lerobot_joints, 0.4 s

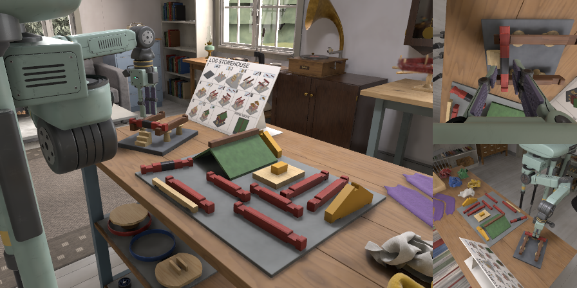R joints -95 106 86 86 74 95 -107, 581 427 932, 0 -1 -100, 91 42 0, 30. Torso joints 618. Base. Camera 65 -613 1253, 58 73 -37, 78 -62 0
{"j1.pos": -95.0, "j2.pos": 106.3, "j3.pos": 86.4, "j4.pos": 86.2, "j5.pos": 73.6, "j6.pos": 94.7, "j7.pos": -107.2, "grip.pos": 25, "t1.pos": 618.1, "forward.pos": 0.0, "left.pos": 0.0, "turn_left.pos": 0.0}

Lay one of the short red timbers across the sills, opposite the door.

{"j1.pos": -95.0, "j2.pos": 106.3, "j3.pos": 86.4, "j4.pos": 86.1, "j5.pos": 73.6, "j6.pos": 94.7, "j7.pos": -107.1, "grip.pos": 25, "t1.pos": 618.1, "forward.pos": -3.4, "left.pos": 8.0, "turn_left.pos": 0.0}
